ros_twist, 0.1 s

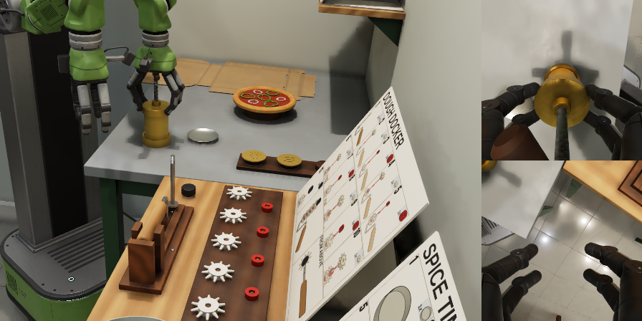R 535 -250 151, 0 0 -100, 92 -38 0, 55, tips 19 -36 147, 18 36 147, -18 36 147, -18 -35 146. L 454 -23 98, 0 0 -100, -85 -53 0, 52, tips 19 34 146, 18 -34 146, -18 -33 146, -18 34 146. Base. Camera 1425 -793 605, -59 66 -46, 72 69 6

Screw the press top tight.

right_twist: {linear: {x: 0.000, y: 0.000, z: 0.000}, angular: {x: 0.00, y: 0.00, z: 0.00}}
right_gripper: {position: 0.055}
right_thumb: {thumb_x: 0.000, thumb_y: 0.000, thumb_z: 0.000}
right_index: {index_x: 0.000, index_y: 0.000, index_z: 0.000}
right_middle: {middle_x: 0.000, middle_y: 0.000, middle_z: 0.000}
right_ring: {ring_x: 0.000, ring_y: 0.000, ring_z: 0.000}
left_twist: {linear: {x: 0.002, y: 0.001, z: 0.007}, angular: {x: 0.01, y: 0.00, z: -0.11}}
left_gripper: {position: 0.037}
left_thumb: {thumb_x: 0.000, thumb_y: 0.000, thumb_z: 0.000}
left_index: {index_x: 0.000, index_y: 0.000, index_z: 0.000}
left_middle: {middle_x: 0.000, middle_y: 0.000, middle_z: 0.000}
left_ring: {ring_x: 0.000, ring_y: 0.000, ring_z: 0.000}
cmd_vel: {linear: {x: 0.000, y: 0.000}, angular: {z: 0.00}}
